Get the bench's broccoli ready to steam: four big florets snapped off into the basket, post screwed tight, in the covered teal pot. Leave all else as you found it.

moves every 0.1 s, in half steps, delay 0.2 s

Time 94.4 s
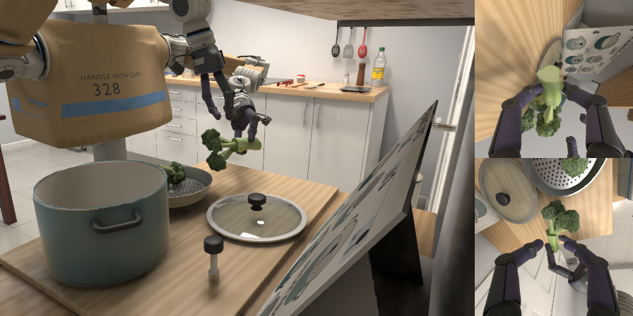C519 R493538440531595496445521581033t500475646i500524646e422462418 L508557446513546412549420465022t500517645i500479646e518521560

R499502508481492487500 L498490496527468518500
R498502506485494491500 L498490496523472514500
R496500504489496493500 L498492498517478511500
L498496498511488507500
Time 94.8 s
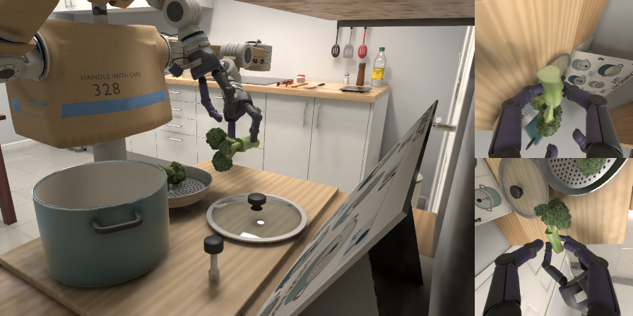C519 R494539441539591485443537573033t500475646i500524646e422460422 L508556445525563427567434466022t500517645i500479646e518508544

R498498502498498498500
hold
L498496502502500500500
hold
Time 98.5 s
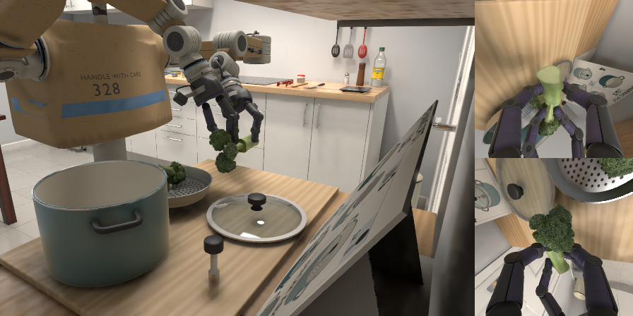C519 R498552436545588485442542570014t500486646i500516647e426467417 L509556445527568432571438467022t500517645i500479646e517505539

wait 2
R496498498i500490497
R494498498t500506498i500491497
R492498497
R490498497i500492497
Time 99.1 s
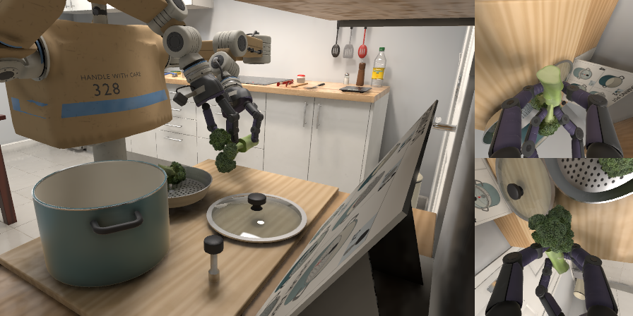C519 R497552436545588485442541570012t500486646i500514646e426467417 L508556445527568432571438467021t500517645i500479646e517505539

R488498495t500506498
R485496493t500505498
R483496491i500493497
R483498491
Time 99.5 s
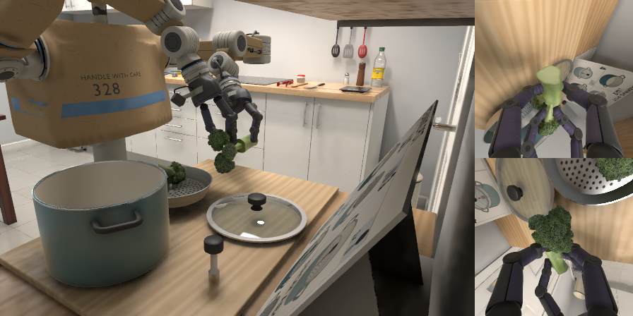C519 R496552435545588485442542570012t500485646i500514646e426467415 L508556445527568431571438466021t500517645i500479646e517505539

R483498491500502500500i500493498
R483498491
Rt500503499i500496499
R494498500t500502500
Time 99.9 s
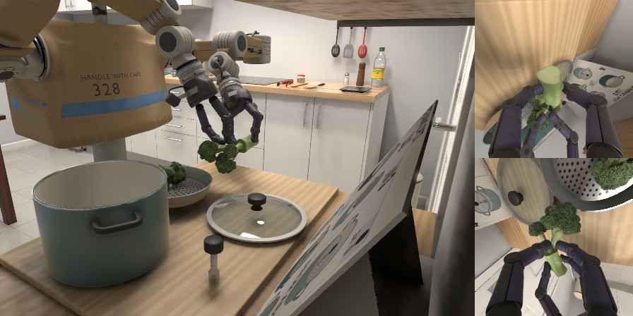C519 R493552434545588485443542571002t500490644i500508644e424466413 L509556445527568432571438467021t500517645i500479646e517505539

R496498500t500500502i500500502
Rt500500502
Rt500501502i500500502
Rt500504501i500497501
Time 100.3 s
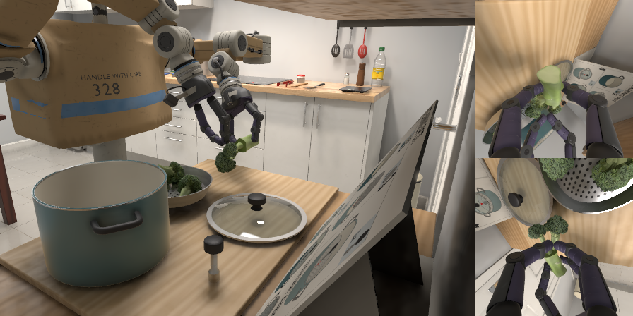C519 R493552434545588485443541571001t500491645i500508646e424466413 L509556445527568432571438467021t500517645i500479646e517505539

R496496500t500490500i500510500 L496498500500500502500
R494490502498498500500t500482500i500517500 L496498502502500506500
R490482505 L498498502503498514500
R482474507494496498500 L496500504506496526500
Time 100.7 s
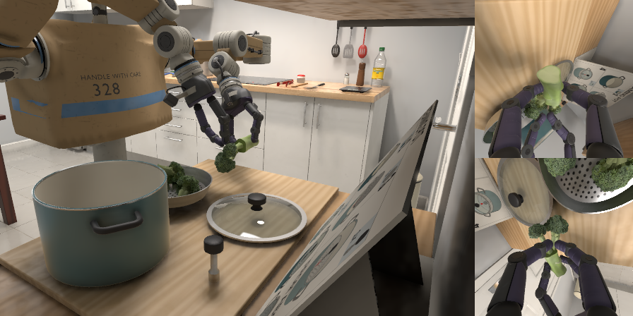C519 R493551434545588484443542570015t500483646i500514646e424465413 L508557446526569432572440466021t500517645i500479646e517505539

R481470509492494499500 L496502506509496535500
R483470513490492499500i500502500 L496504506509496543500
R485476515490492501500 L496506506509496547500
R489486517490492501500 L497506508511496547500
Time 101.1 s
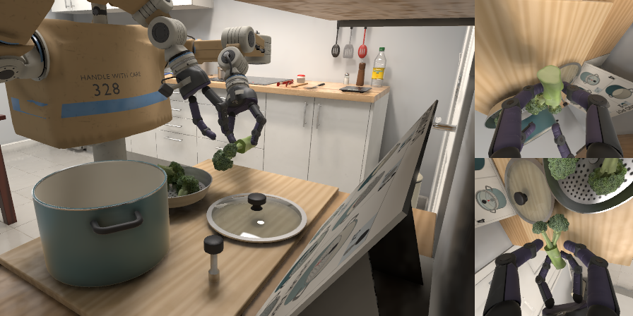C519 R490546436547587482440546565033t500474646i500524647e421461416 L508558447509577437586462466021t500517645i500479646e517506541

R495496518490492499500 L497504508511496547500
R497502518490492499500 L494506506511496547500
R499504518490492499500 L494508506512496549500
R501506518490492499500 L494508506512494549500
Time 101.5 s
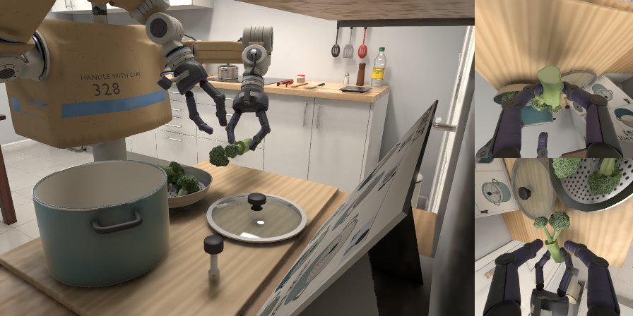C519 R489545439548585478436551558034t500474646i500525647e422460421 L507560448482581444594498467021t500517645i500479646e517508541

R501506516490492501500 L495510508512494549500
R501506516490492501500 L495510508511496547500
R499508514492494499500 L494508506511496545500e485494461
R499506510494496498500 L492506505509496541500e485492459
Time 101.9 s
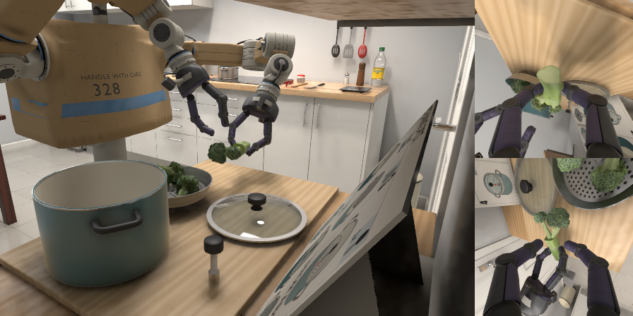C519 R490547444549583474433555549034t500474646i500525647e424460427 L505563450452572450588540473021t500517645i500479646e516510536

R498502506 L494506504509496535500e483494455
R498500502500498500500 L494504504506498526500
L494500502503498516500
R496496500 L494498502i500546470
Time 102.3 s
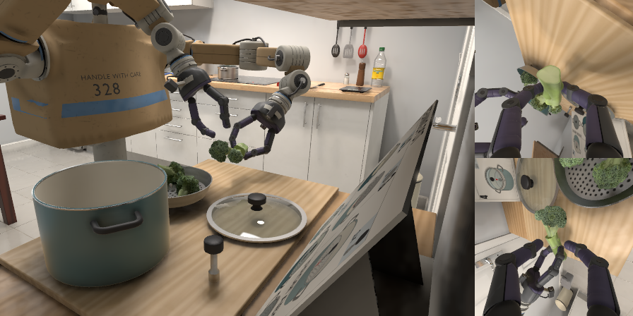C519 R490548445550582473432557547034t500474646i500525647e425461429 L505564451438562452577560478021t500517645i500479646e513509528

hold
hold
hold
hold
hold
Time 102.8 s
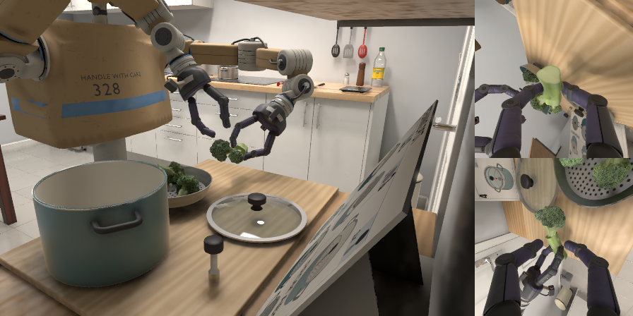C519 R490548445550582473432556547034t500474646i500525647e425461429 L505564451436560452575562478021t500517645i500479646e513509527

hold
L492498503
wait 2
R500502498 L496496502
R502506494
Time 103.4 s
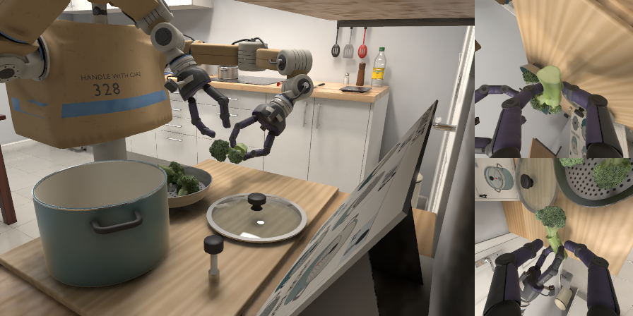C519 R490548445550582473432556547034t500474646i500525647e425461429 L505564451436560452575562478021t500517645i500479646e513509528

R505510492500500502500
R509516487
R511522485502502502500
R511524485
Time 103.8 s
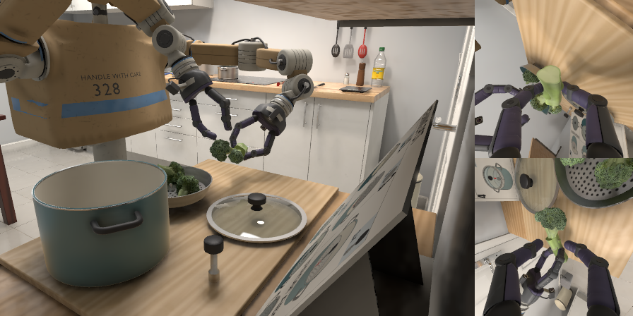C519 R492550444549583474431556547034t500474646i500525647e427463428 L505564452436560452575562478021t500517645i500479646e513509528

R509524485
R509522487
R507518489
R504512494
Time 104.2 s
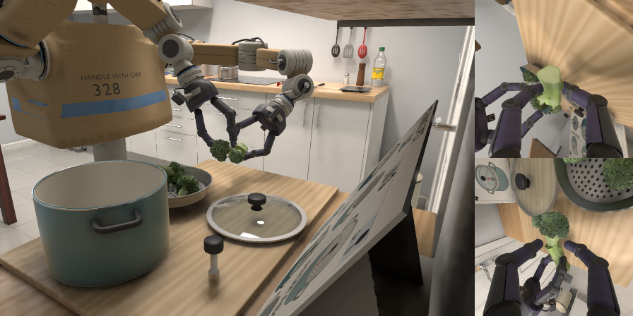C519 R495556440548584474431555548034t500474646i500525647e430467427 L505564451436560452575562478021t500517645i500479646e513509528

R500508496
R500504496
hold
hold
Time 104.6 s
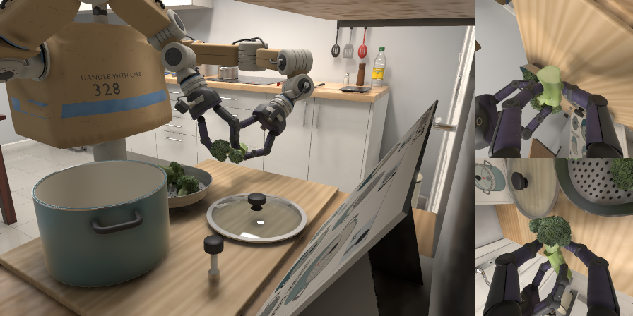C519 R496559439548583474431555548034t500474646i500525647e431469426 L505564452436560452575562478021t500517645i500479646e513509528

Rt500506500i500495500
hold
Rt500506500i500495500
Rt500506500i500495500 Lt500472486i500546469
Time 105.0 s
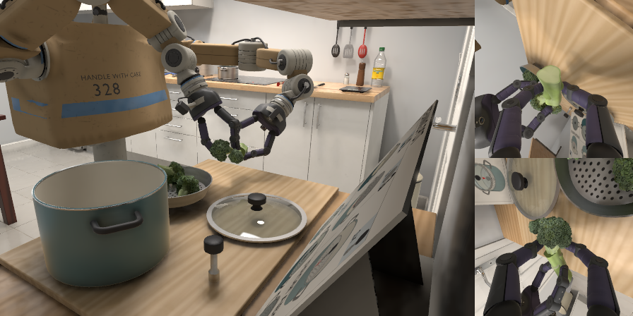C519 R496559439549583474431555548025t500479646i500521647e431469426 L505564452436560452575562478021t500517645i500479646e513509528

Rt500506500i500495500
Rt500506500i500495500
Rt500506500i500495500
Rt500503500i500499500
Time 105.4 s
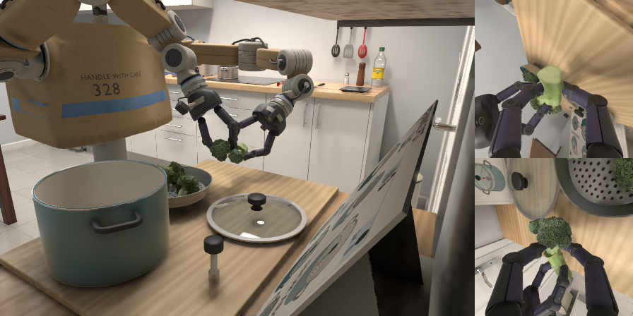C519 R496559439549583474431555548015t500485646i500517647e431469426 L505564452436560452575562478021t500518646i500480646e513509528

Rt500507497i500489496
Rt500514493i500478490
Rt500519490i500471485
hold
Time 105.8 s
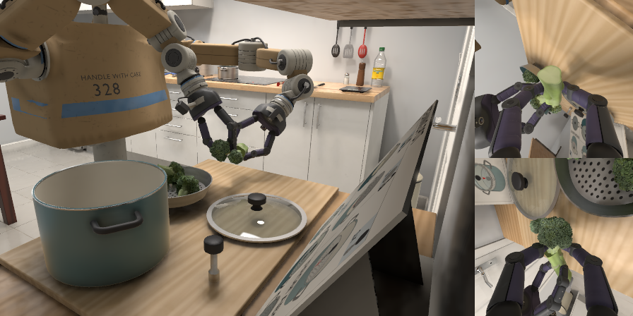C519 R496559439549583474431555548011t500488646i500515647e431469426 L505564452436560452575562478021t500518646i500480645e513509528

R496498500t500518491i500471486 Lt500470485i500545471
hold
Rt500518491
hold
L494496500502498498500
R496496500 L494496500504498498500
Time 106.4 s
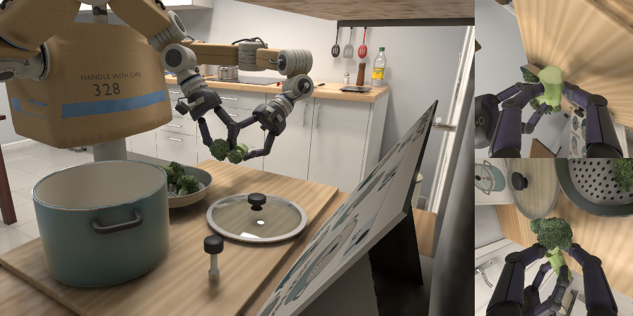C519 R496559439549583474432555548009t500489646i500514646e431469426 L505564452436560452575562478021t500518646i500480645e513509528

R494494500500500502500 L494496500506496498500
R492494501 L494496500510494497500
R492492501e496494502 L496496502512494495500
R492490501 L496498500514492495500
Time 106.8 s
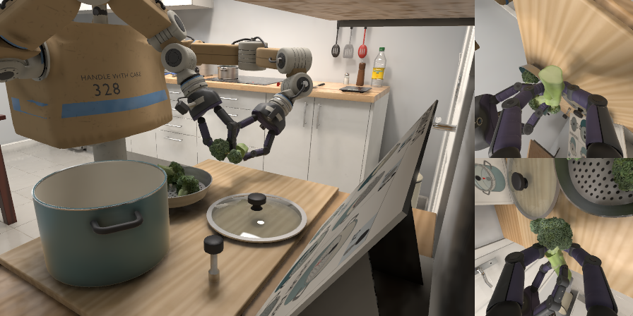C519 R496559439548584474431555548009t500488646i500514646e431469426 L504564451438563453576562482022t500518646i500480645e513509528

R490490501500500502500 L496498500514492495500e498484494
R490492501 L498500502512492495500
R492490501 L500500502510492495500
L500502502510494497500
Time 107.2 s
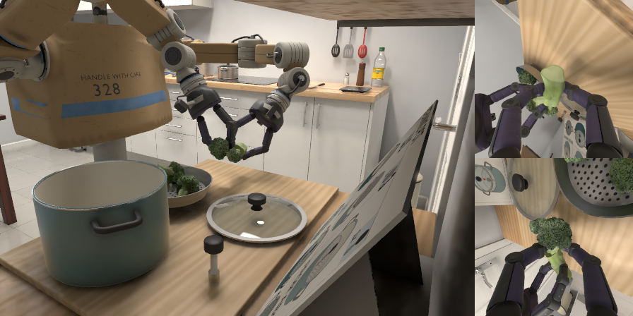C519 R495558439547584474431554548009t500488646i500514647e430468426 L504564451441568457579561489022t500518646i500480645e513506528

R492492503
hold
R492492503 Lt500469483i500544472
hold
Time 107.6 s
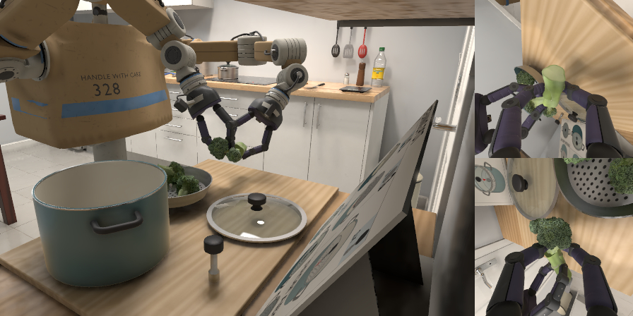C519 R495558439547584474431554548009t500488646i500514647e430468426 L504563451442570458579561492022t500518646i500480645e512505527

hold
R492492501 L500504502502496498500
R490494501 L498504500500498500500
R490496499 L498504500496500502500
